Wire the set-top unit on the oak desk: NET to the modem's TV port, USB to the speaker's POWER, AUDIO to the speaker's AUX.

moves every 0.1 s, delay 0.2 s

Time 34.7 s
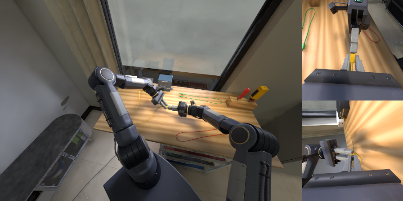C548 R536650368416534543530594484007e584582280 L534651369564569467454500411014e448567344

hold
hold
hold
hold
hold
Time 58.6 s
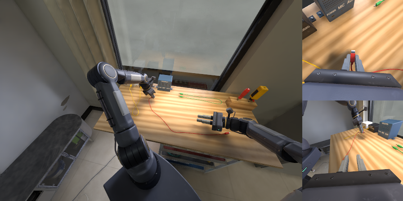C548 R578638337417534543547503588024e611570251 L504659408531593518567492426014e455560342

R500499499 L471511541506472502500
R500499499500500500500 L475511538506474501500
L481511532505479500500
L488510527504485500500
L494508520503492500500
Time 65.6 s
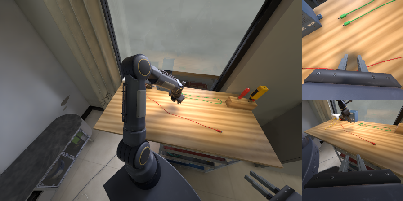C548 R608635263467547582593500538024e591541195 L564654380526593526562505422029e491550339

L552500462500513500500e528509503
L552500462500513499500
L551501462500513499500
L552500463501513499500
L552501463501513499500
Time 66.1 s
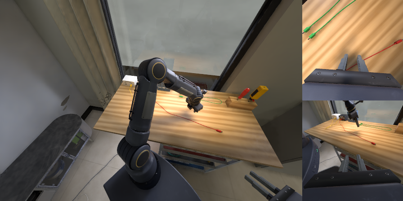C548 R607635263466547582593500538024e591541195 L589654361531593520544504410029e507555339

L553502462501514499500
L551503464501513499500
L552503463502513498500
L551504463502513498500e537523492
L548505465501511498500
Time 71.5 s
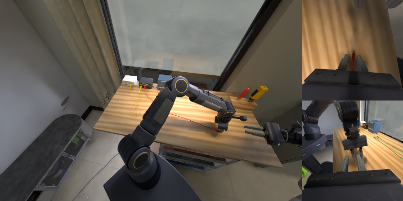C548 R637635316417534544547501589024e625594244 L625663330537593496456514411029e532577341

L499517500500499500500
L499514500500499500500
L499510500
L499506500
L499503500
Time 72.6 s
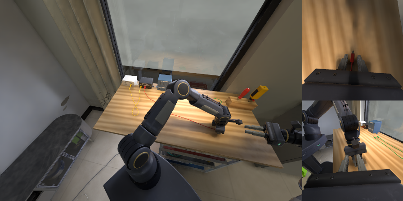C548 R637634316417534544547501589024e625594244 L625672330537593497458513410023e535582342

hold
hold
hold
L499496499
L499492499
L499488499
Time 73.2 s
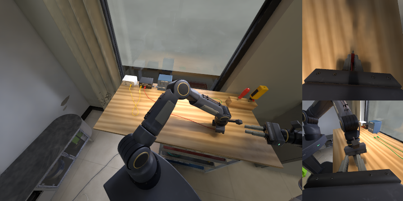C548 R637634316417534544547501589024e625594244 L625672330537593497458513410010e535581342

L499486500
L499489500
hold
hold
hold
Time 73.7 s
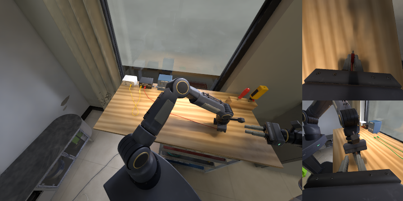C548 R637634316417534544547501589024e625594244 L625667330537593497458513410010e533579341

R496501501 L498496500
R493502504 L497493500500500499500
R487503510 L492486504498500498500
R480504516 L484482509496501497500
R470506524 L473478516494502494500
R463508531 L463478522493502493500
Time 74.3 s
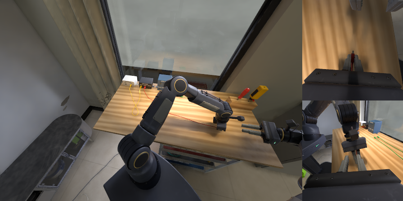C548 R631636321417534543546501589024e624593246 L621661332540591493457512410010e528576344

R456510537 L454479528491502492500
R454511538e484496524 L451483529490502491500e433509529
R452512538 L451486530491502491500e432516526
R453512536 L454488529491502492500e438519519
R459511531 L461491524492502493500
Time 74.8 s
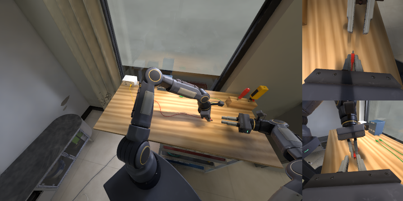C548 R611642339417534543546501589024e617590256 L600653346552583479456505410010e496576358

R468509523 L470494518494502495500
R478506515 L478497513496502497500
R486504508 L485499509498501498500
R487504506 L493500504
R485505506 L499501500
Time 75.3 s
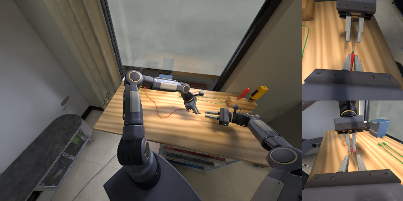C548 R595647351417534543546501589024e612591263 L585650356558576470454500411010e477583362

R485505506
R488504505
R491502503
R493502502501500500476
hold
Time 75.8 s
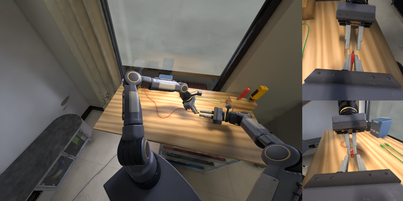C548 R589649354417534543546501589024e610592265 L585651356558576470454500411010e477584362

R499500499500500500500
hold
hold
hold
L500499498500500500519
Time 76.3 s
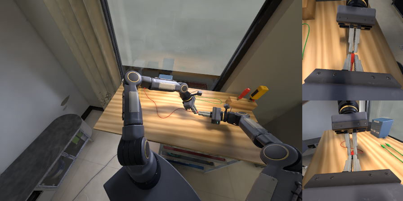C548 R588650355417534543546500589003e610592266 L585651356558576470454500411010e477584362

hold
hold
hold
R499499498497501501500
R499499498482507509500 L500500499500500499500
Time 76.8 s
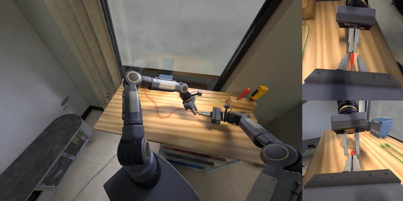C548 R589650355417534544547501588003e610592266 L585651356558576470454500411029e477583362

R500499499465514518500 L500500499499500498500
R500499499457518522500 L500500499499500498500
R500499499455519523500 L501500499499500498500
R500498499455519523500 L501500498499500498500
R500499499454518523500 L500501498499500497500
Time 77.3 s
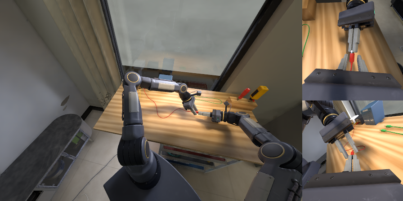C548 R589650355417534544555560558003e608591267 L586651356560574469454500411029e476585362

R500499499454518523500 L500501498499500497500
R499500499458517521500 L500501498499500498471
R499499498473512513500
R500499498
R500499499499500501500
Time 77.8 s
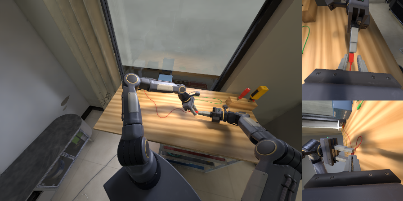C548 R588650355417534544531594485003e605590269 L586652356562571467454500411029e475588363

hold
hold
L500498496
R501499500
R501499500500501499521
hold
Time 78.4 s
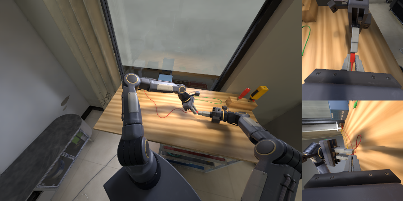C548 R588650354416534543530594484003e605590269 L586652356563571468455500411014e475588363

hold
R501500500501501500500
hold
hold
hold
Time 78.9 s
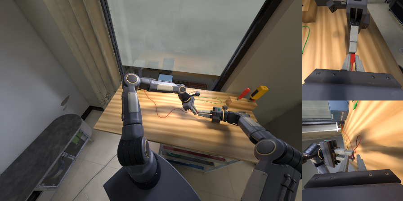C548 R589650355417534544530594484024e605590269 L586652356562571467454500411014e475588363

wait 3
R500499498 L501499498
hold
hold
R500499498
hold
R501498498
R506497496 L498500500
R511495493 L496500501
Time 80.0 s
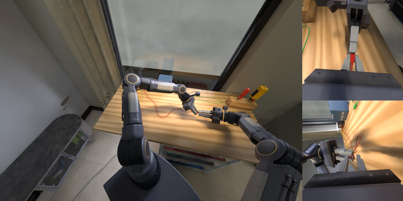C548 R589650355417534544530594484024e605590269 L586652356562571467454500411014e475588363

R511494492 L496499503
R511494493502499499500 L495498506499499501500
R514493492509496495500 L490498512499495503500
R517492490518493491500 L484499519498490506500
R518491489525490488500 L475500527497483511500
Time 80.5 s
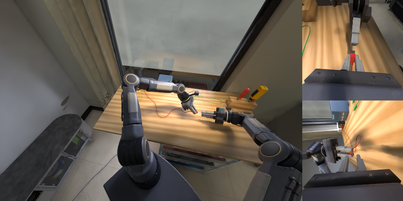C548 R595647351417535543533594489024e608589266 L583652359562572468456498410014e473587362

R517492490529488486500 L468502533496478514500
R517492490532487484500 L463503538496473515500
R516492490532487484500 L461505539496471515500e496475486
R517492490532487484500 L459505539497470514500
R516492491531487484500 L459506538498470512500
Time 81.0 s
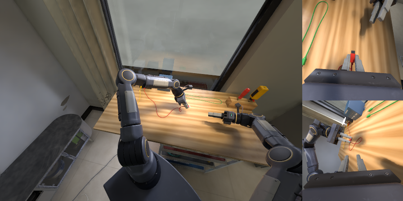C548 R603644347417534543551577538024e613590262 L569653375554583485492487401014e469574356

R516491490531487484500 L460507538500469511500
R515492490530488485500 L461508537500469510500
R515493491529489486500 L461508538501468508500
R513494492525489488500 L460509539502468507500
R510495494518492491500 L460510539504467506500e511494498
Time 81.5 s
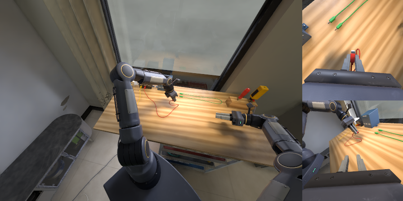C548 R612639342417534544552521583024e617591258 L546657398536592511554489417014e471564350

R506496496511496494500 L462511539505468504500
R502497497505498498500 L466512539505469502500
L469513538506470502500
L477513534506474501500
L484511529506480500500
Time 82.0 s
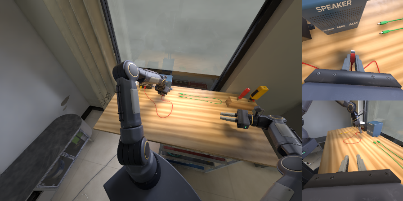C548 R616638341417534543546500589024e618593257 L529663418519593532589497455014e478563350

L491509521504489500500
R500499498 L496506515502496500500
L500503510
L501501505
L501499502500500500500
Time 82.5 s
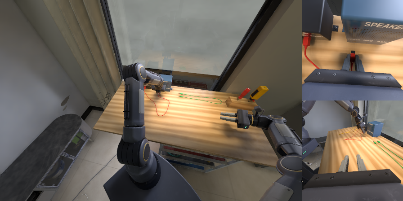C548 R616638340417534543546501589024e618593257 L523669431509590542598500478014e484568354

hold
hold
hold
L501499501
L502498505
L502498506
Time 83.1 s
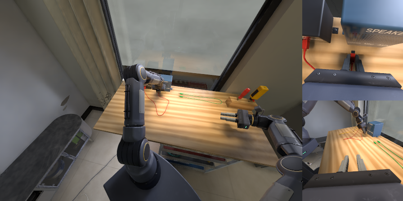C548 R616638340417534543546501589024e618593257 L523669432509591541598500478014e484569355

L501498506
L501498505
L501499504
L501499503
L501499503
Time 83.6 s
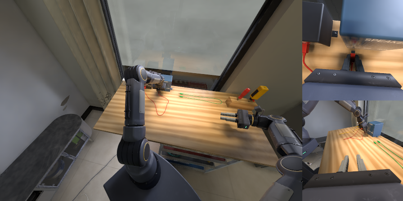C548 R616638340417534543546501589024e618593257 L524669436509591541598500478014e484571356

L501498503
L501498503
L501499503
L501499505
L501499507
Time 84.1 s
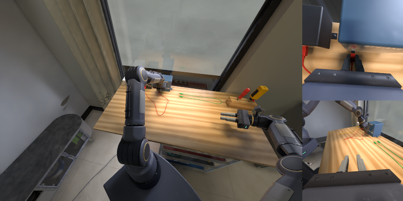C548 R616638340417534543546501589024e618593257 L525669438509591541598500478014e485573357

L502499508
L502499509
L502499510
hold
L501499506
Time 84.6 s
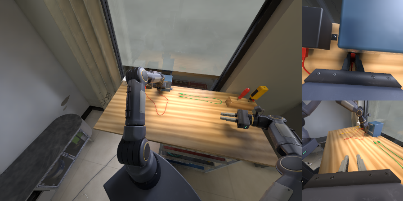C548 R616638341417534543546500589024e618593257 L525669440509591540598500478014e485575359

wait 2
L501499504
L500499501
L500499499
L500499498
hold
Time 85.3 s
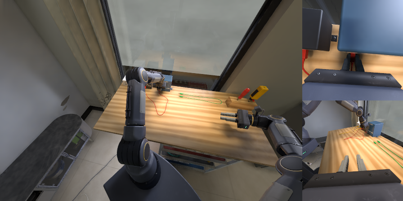C548 R616638341417534543546501589024e618593257 L525669439509591541598500478014e485574358

L500499498
hold
hold
L500499498500500500515
hold
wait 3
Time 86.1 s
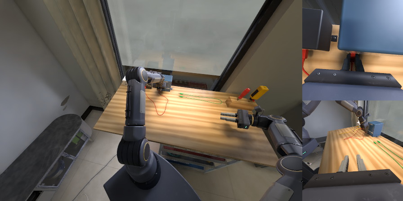C548 R616638340417534543546501589024e618593257 L525669439509590542598500478025e485574357

hold
L499497498
L499493497
L499489495
L499485492
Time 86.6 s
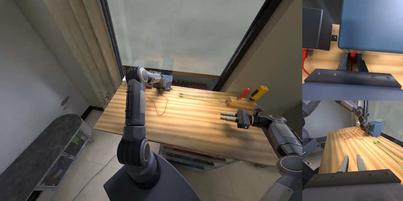C548 R616638340417534543546501589024e618593257 L525668439509590542598500478029e485573357

L498484491
L498486492
L498487488
L496486478
L494487471e492479484
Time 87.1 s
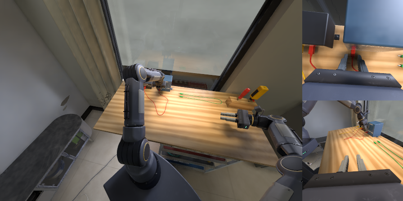C548 R616638340417534543546501589024e618593256 L524661433509590542598500478029e483567353

L494493470e493482485
L496499476e496488490
L498501484
L498501491
hold
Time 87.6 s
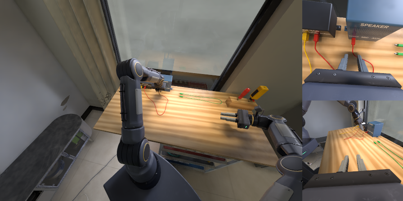C548 R616638340417534543546501589024e618593257 L522659422509590542598500478029e480558346

hold
hold
B502498499
B509490494
B518480489
B526470483
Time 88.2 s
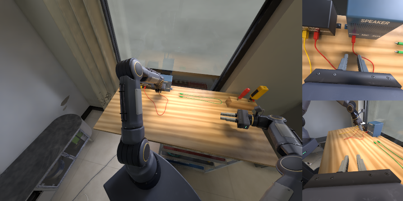C548 R616638340417534543546500589024e619593256 L522659422510590541598500478029e481558346

B533462479
B538456476
B541453474
B541454474
B539455475
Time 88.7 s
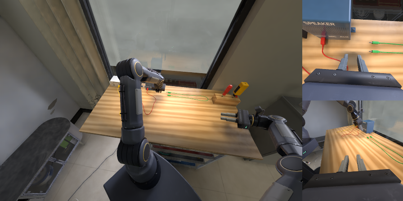C548 R616638340417534543546501589024e621594255 L522659422509591541598500478029e484558346

B534461478
B527469482
B519479488
B509490494
hold
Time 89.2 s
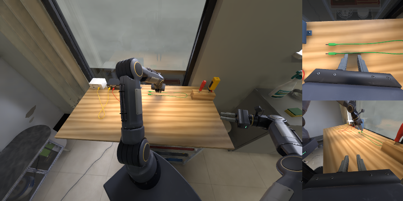C548 R615638340417534543546501589024e618593256 L521659422509591542598500478029e480558346

hold
hold
hold
hold
hold
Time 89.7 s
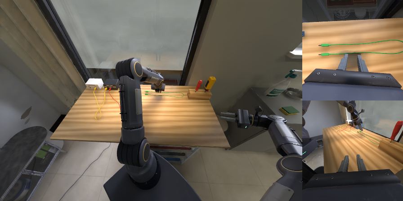C548 R616638340417534543546501589024e618593257 L521659422509591541598500478029e480558346

hold
L498497499500498500500
L494496500499494500500
L488495502496485499500
L483496503494475498500
L479496503493467498500
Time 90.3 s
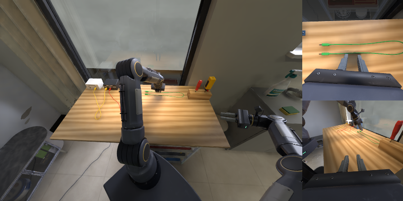C548 R616638340417534543546501589024e618593257 L519658422506592540599499488029e480557346

L477497503494463499500
L476498503495462501500
L475498503497461502500
L475499503499461503500
L475499503500461504500e514515511
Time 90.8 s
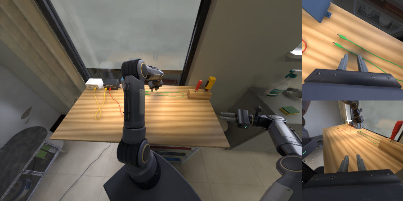C548 R616638340417534543546501589024e618593257 L507657425484595527586500551029e488560348

L476501503502462505500
L476503503503463506500
L480506502505465506500
L483508502505469506500
L489507500504481505500
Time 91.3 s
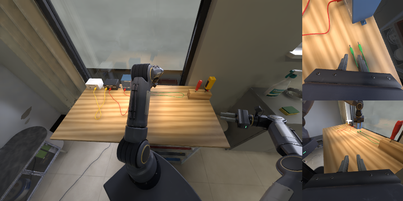C548 R616638340417534543546501589024e618593257 L494659427462592511533502594029e495569353

L495506499502492502500
L498503499
hold
hold
hold
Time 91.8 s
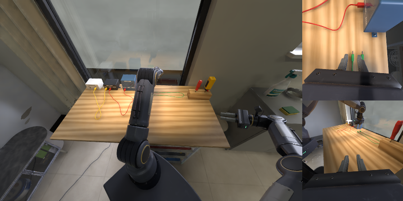C548 R616638340417534543546501589024e618593257 L491662428457590507515500599029e498573356

hold
hold
L500498498
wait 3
L500501499
L501505500
L501511500500498500500
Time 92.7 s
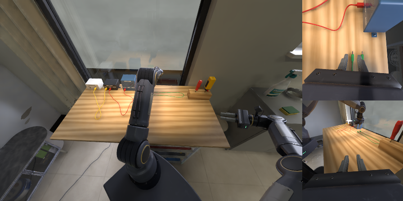C548 R616638340417534543546501589024e618593257 L492662427457590507515500599029e498573356

L500516499
L500517499500498500500
L500516499500498500500
L500512499
L500508499
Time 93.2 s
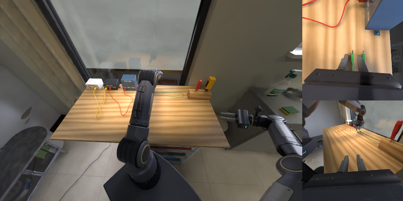C548 R616638340417534543546501589024e618593257 L492670428457590505512500599029e499579358

L500504499
L500502499
hold
hold
L500499499500500500471
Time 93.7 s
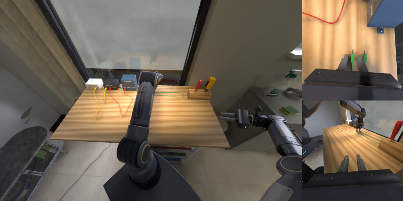C548 R616638340417534543546501589024e618593257 L492673428457590505512500599029e500580359

hold
hold
hold
hold
hold
L500498498
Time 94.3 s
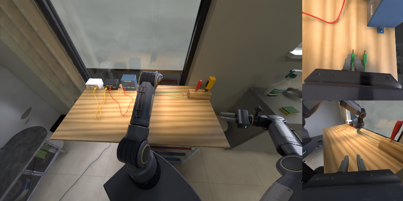C548 R616638340417534543546501589024e618593257 L492673428457590505512500599010e500581359

L500495498
L500491499
L500487499
L500486499
L500490499
hold
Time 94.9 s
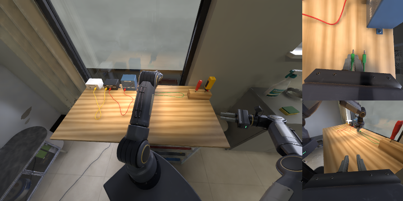C548 R616638340417534543546501589024e618593257 L492669428457590505512500599010e499578358

hold
hold
L498496498
L496493498500502500500
L488489497500506499500
L478488496499510498500
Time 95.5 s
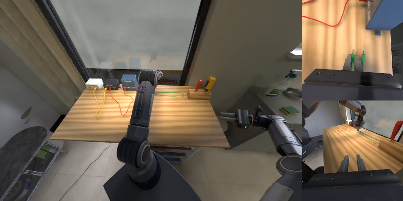C548 R616638340417534543546501589024e618593257 L491667428457590505512500599010e499577357

L464487495498517496500
L456489494497523495500
L449491494498527495500e454477485
L446493494498530496500
L446495495499530496500
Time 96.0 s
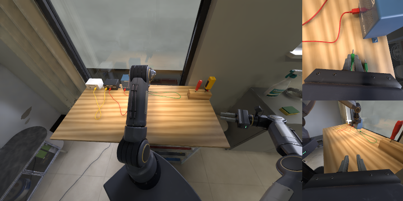C548 R616638340417534543546501589024e618593257 L475662426465593514541502591010e482564351

L446496495500530497500
L444497496501530498500
L445499497502530499500
L444502498503531500500
L446503499504531501500
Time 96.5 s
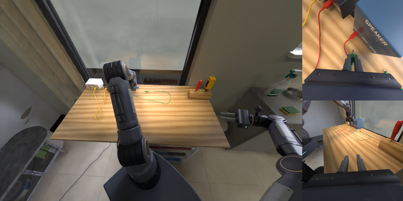C548 R616638340417534543546501589024e618593257 L446660425481594528582499557010e458560343

L447506501504530501500
L451507505505527502500
L457509508506524502500
L468509510505519502500
L480509511503511502500
